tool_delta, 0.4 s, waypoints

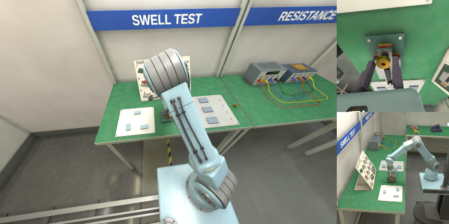R -18 559 518, 0 100 1, -26 0 97, 40. Base. Head -8 50. Camera 635, 0 76 65, 100 0 0

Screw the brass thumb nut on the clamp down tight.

R515492500500501398500 B500500500
